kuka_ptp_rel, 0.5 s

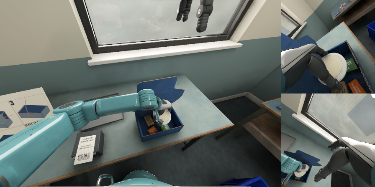R joints 143 31 -81 101 -79 102 -108, 397 -108 544, 0 0 -100, 100 0 0, 96, tips 15 -12 123, 21 106 124, 4 106 125. L joints 65 7 -79 97 40 -65 33, 422 -125 110, 2 -4 -100, -57 82 -4, 96, tips 15 17 120, 21 -102 125, 4 -97 126. Torso joints 341. Base. Head 0 46. Camera 137 0 577, 69 0 -72, 0 -100 0

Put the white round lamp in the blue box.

R: PTP_REL {A1 0.02, A2 0.04, A3 0.01, A4 0.05, A5 0.02, A6 0.01, A7 0.02}
L: PTP_REL {A1 -5.06, A2 -0.36, A3 -2.53, A4 -5.91, A5 -4.33, A6 6.74, A7 -1.86}
L: GRIP(86.2)
